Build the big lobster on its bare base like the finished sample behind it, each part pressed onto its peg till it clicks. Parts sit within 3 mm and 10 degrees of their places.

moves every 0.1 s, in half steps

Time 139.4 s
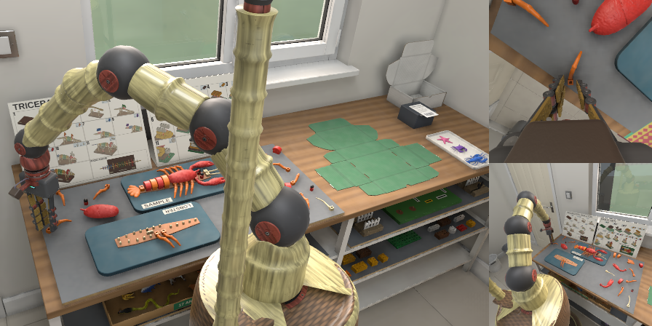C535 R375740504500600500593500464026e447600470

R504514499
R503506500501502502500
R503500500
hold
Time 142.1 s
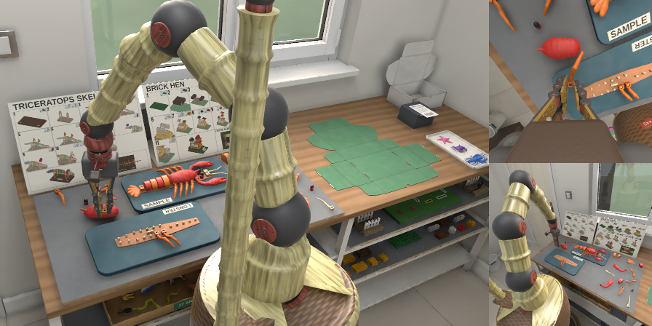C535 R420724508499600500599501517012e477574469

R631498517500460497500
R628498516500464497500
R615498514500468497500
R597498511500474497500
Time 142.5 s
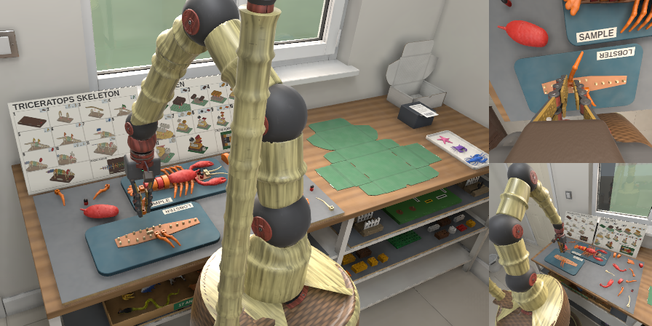C535 R447724511499600499590501543012e491568470

R565500508500484497500
R532504507502492499500
R511524504502496499500
R503544500
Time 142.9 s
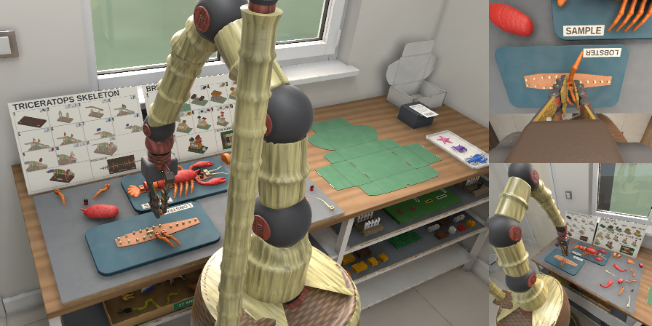C535 R456727512500600500586501550012e494568472

R502544499
R503528500
R503512500
hold
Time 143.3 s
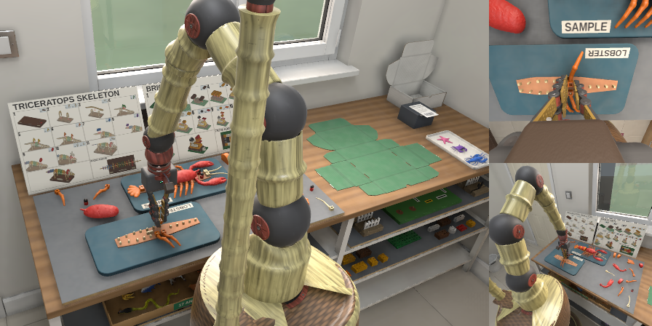C535 R456734512500600500586500551012e490572476

hold
hold
R502500499
R502504499
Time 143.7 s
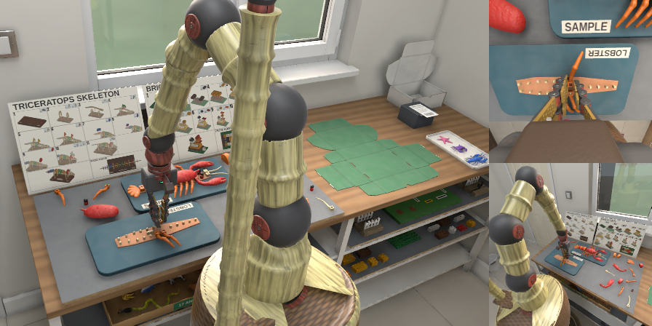C535 R456734512500600500586500550012e490573476

R503506500
R503504500
R503504500
R503504500
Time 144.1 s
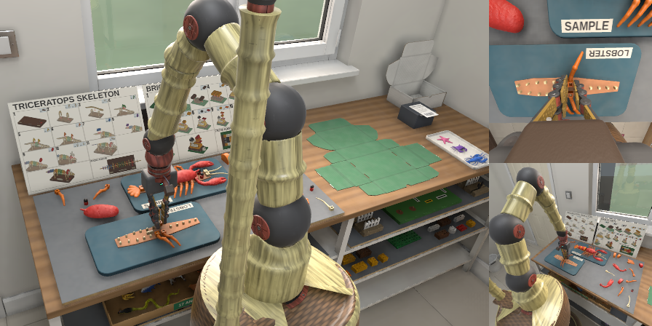C535 R456736512500600500586500550012e489574477

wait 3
R502498499500500500510
R502498499500500500507
hold
R503496500
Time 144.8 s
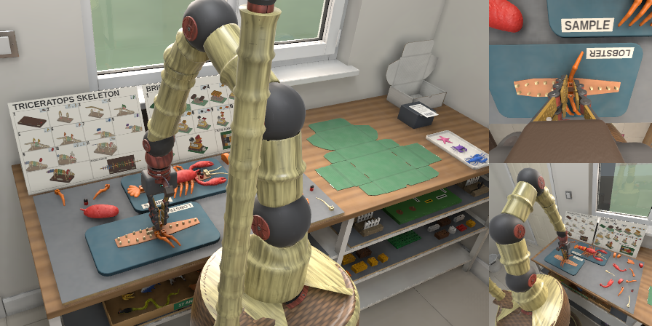C535 R456737512500600500586500550012e489574477

hold
hold
R503492500
R503486500
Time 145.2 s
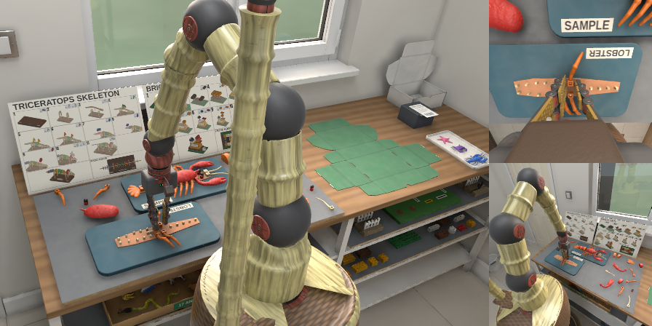C535 R456736512500600500586500550019e489574477

R502484499500500500481
hold
hold
hold
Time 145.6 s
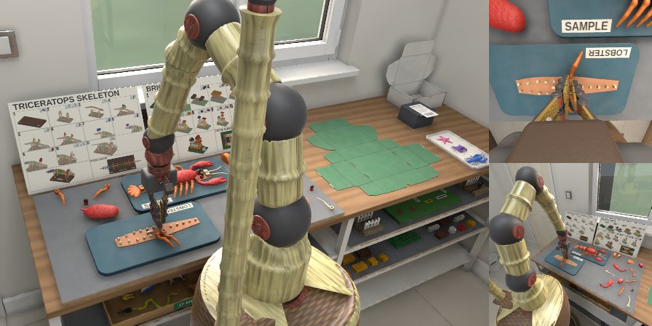C535 R456735512500600500586500550001e490573476

R503496500
R503496500
R504500499
R505508496
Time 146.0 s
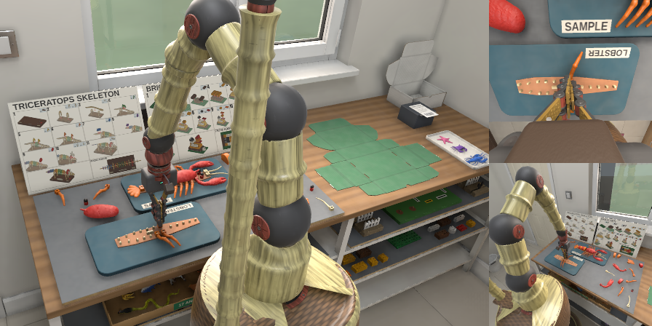C535 R456735512500600500586500550000e490573476

R506514495
R505516496
R503512500
R503510500
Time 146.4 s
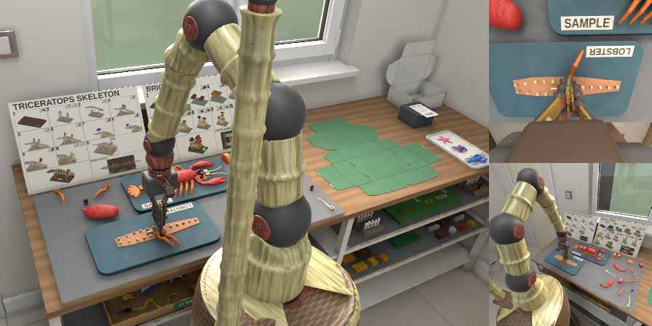C535 R456737511500600500586500550000e489574477

hold
hold
R503492500
R503472500500500500520
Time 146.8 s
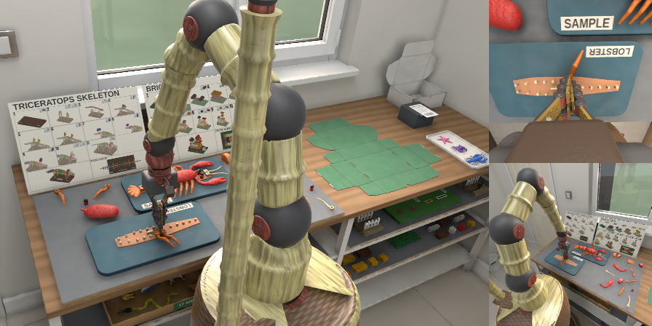C535 R456736512500600500586500550000e489574477

R496446501
R485432505500498500500
R461448516500492500500
R433474529500488500500
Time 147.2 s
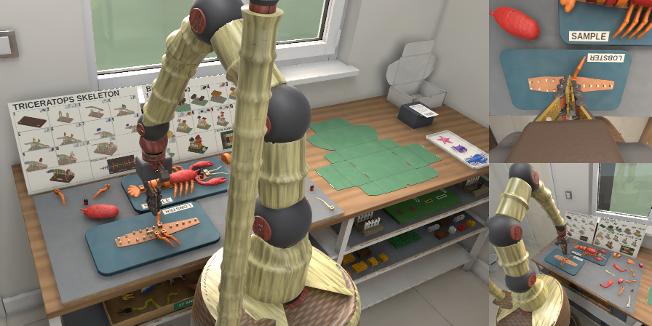C535 R450725514500600500584500554002e492568472

R409494539499484498500
R396496545500482500500
R393496542501484502500
R395494541500484503500
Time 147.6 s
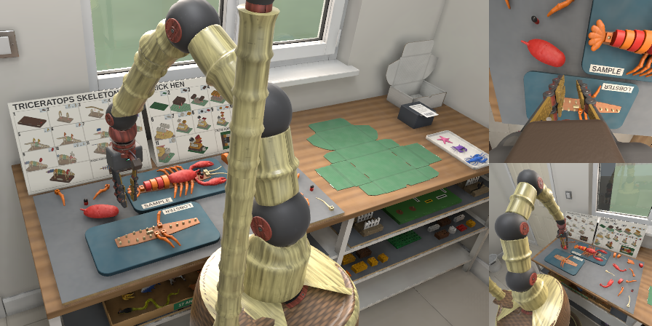C535 R427725524501600500577499563026e481575477

R396496542500484503500
R396496545501486502500
R393498545501486502500
R393496545500486503500
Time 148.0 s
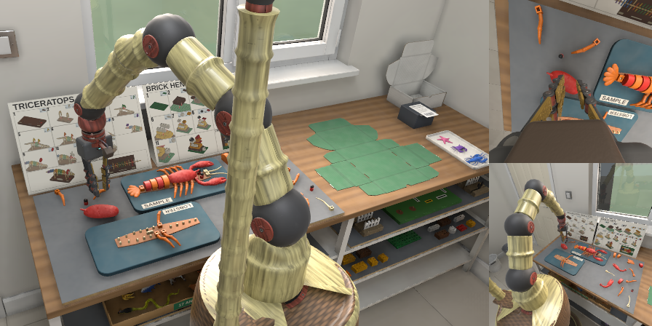C535 R404725534501600499570500572026e468586483

R395496543500486503500
R396496545503488503500
R396496545503488503500
R396498542500488503500
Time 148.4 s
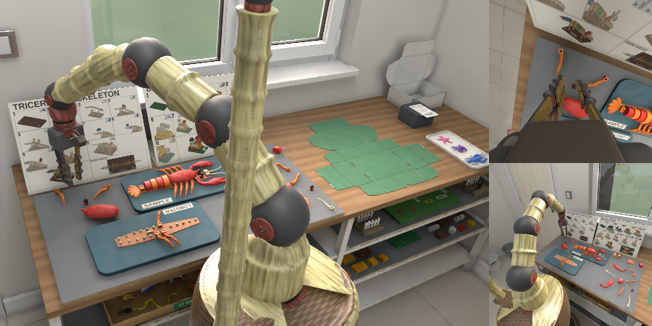C535 R380725544501600500562500578026e456602488

R406502539500488503500
R424512531501492502500
R452532521503494503500
R478552511
